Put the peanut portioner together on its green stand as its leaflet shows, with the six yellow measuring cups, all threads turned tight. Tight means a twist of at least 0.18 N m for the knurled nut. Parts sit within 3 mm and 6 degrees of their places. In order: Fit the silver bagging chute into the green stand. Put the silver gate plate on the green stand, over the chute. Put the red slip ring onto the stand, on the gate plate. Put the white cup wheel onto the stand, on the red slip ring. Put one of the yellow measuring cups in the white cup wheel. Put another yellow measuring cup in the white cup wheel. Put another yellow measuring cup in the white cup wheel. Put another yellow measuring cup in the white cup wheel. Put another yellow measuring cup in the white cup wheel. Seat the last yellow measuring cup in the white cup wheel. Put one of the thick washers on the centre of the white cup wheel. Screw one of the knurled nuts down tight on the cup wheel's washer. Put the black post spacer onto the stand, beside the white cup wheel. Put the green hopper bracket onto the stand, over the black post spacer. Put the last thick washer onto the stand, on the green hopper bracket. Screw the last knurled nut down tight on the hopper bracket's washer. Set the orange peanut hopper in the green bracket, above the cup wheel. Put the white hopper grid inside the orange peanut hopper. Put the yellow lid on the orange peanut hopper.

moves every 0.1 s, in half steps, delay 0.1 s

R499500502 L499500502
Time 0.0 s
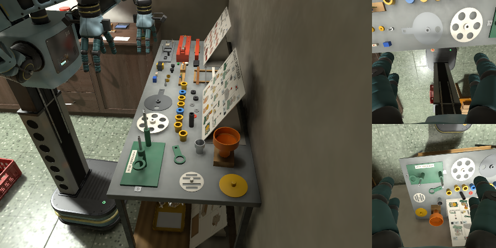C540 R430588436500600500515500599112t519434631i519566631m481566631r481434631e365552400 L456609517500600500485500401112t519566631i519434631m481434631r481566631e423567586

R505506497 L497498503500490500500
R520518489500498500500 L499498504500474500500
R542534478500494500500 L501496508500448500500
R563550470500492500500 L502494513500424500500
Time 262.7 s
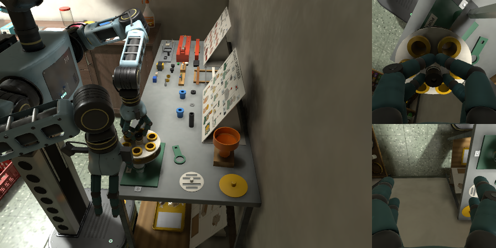C540 R457620338500600500507500600112t519434631i519566631m481566631r481434631e384579319 L454649417500600501586500551000t519510629i519493627m481480631r481520631e448579492

Lt500497499i500504499m500514496r500487496
Lt500491496i500512495m500520492r500481493
Lr500481493
Lt500496498
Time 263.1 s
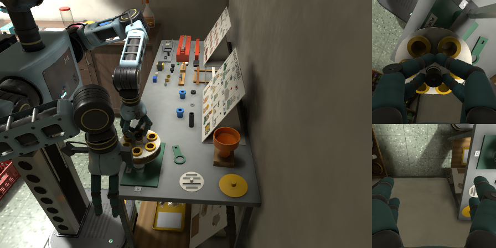C540 R457620338500600500507500600112t519434631i519566631m481566631r481434631e384579319 L454649417500600501586500551000t519508628i519495627m481480631r481520631e448579492

Lt500501501i500499500m500513496r500488496
Lt500506503i500492503m500504499r500497499
hold
Lt500501500i500499500m500510496r500491497
Lt500494497i500509496m500518493r500483494
Lt500492496i500512494m500520492r500481493
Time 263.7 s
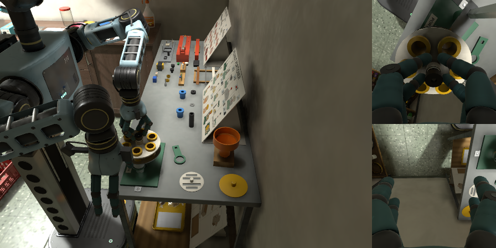C540 R457620338500600500507500600112t519434631i519566631m481566631r481434631e384579319 L454649417500600501586500551007t519512630i519489629m481480631r481520631e448579492

Li500509496
Lt500498499i500504498m500517493r500483494
Lt500504502i500494503m500507498r500494499
Lt500506502i500492503m500504499r500497499
Lt500504502i500494503m500506499r500495499
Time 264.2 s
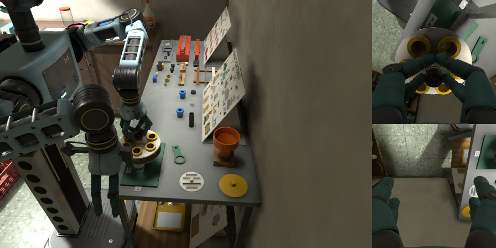C540 R457620338500600500507500600112t519434631i519566631m481566631r481434631e384579319 L454649417500600501586500551000t519510629i519493627m481480631r481520631e449579492

Lt500497499i500504499m500514496r500487496
Lt500491496i500512494m500520492r500481492
Lm500520492
Lt500496498i500507496r500482493
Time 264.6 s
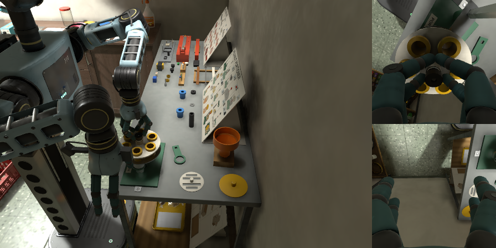C540 R457620338500600500507500600112t519434631i519566631m481566631r481434631e384579319 L454649417500600501586500551000t519508628i519495627m481480631r481519630e448579492

L497498503500510500500t500502501i500498501m500512496r500490497
L502498504500536500500t500506503i500492504m500504499r500497500
L508498507500568500500i500492503r500497499
L513500506500602500500t500498499i500504498m500515495r500486495
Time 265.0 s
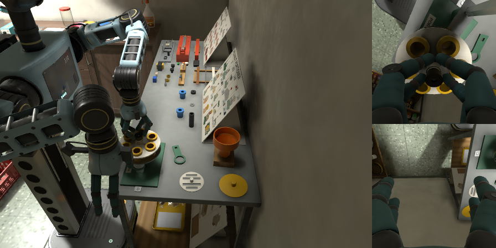C540 R457620338500600500507500600112t519434631i519566631m481566631r481434631e384579319 L454649417500600501589500547001t519510629i519493628m481480631r481520631e449579492

L519500506500628500500t500486493i500520489m500528487r500472487
L521500500498642499500t500481489i500528482m500536479r500464480
L522500495498648499500t500487493i500520487m500534481r500466482
L521498491498652499500t500494497i500510494m500526488r500475489
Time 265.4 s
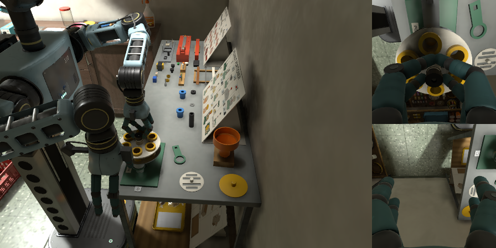C540 R457620338500600500507500600112t519434631i519566631m481566631r481434631e384579319 L457649418500600501597500477000t519507627i519497626m481481631r481519630e450583493

L517498486500652500500t500501500i500501499m500517494r500484494
L514498483500652500500t500507502i500491503m500507498r500494498
L510500479500652500500t500508503i500489504m500504499r500497500
L504500477498652499500t500504501i500493502m500508497r500494498
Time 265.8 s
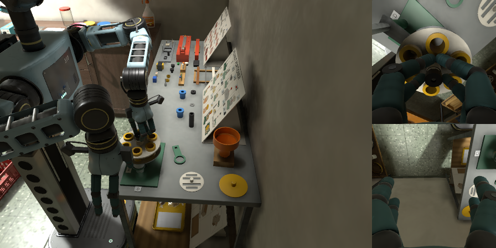C540 R457620338500600500507500600112t519434631i519566631m481566631r481434631e384579319 L460649415500600501550501413003t519511628i519493627m481480631r481520631e450587491

L498500477498652499500t500491496i500511494m500523490r500479491
L494500479497652500500t500481490i500526484m500535481r500467482
L490500481497646500500t500482490i500526483m500537479r500465480
L487498484500628500500t500489494i500518489m500535481r500467482
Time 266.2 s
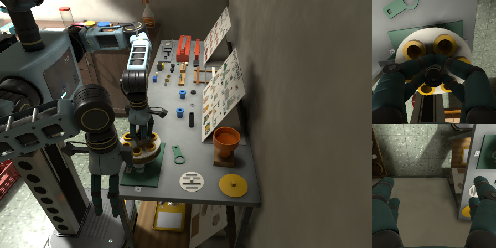C540 R457620338500600500507500600112t519434631i519566631m481566631r481434631e384579319 L461649411500600500470500405000t519507626i519496625m481480631r481518630e450589488

L486498488498606499500t500495498i500509495m500527488r500476489
L488498492500584500500t500502501i500500501m500517493r500485494
L490498494499568502500t500508504i500491504m500508498r500495499
L490498497500560500500t500509504i500488505m500505499r500498500
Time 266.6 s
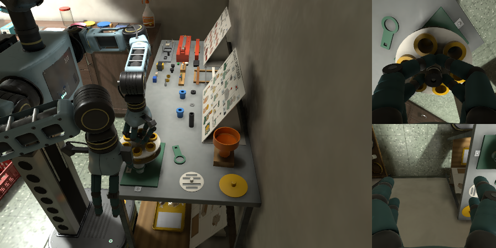C540 R457620338500600500507500600112t519434631i519566631m481566631r481434631e384579319 L459649409500600500423500437000t519509627i519495626m481480631r481519630e450591486

L490498497500556500500t500504502i500493503m500508498r500494499
L489500498498554499500t500491496i500511494m500523491r500479492
L489500498500554500500t500481490i500527484m500535482r500467483
L489500498499554502500t500482490i500527483m500537479r500465480
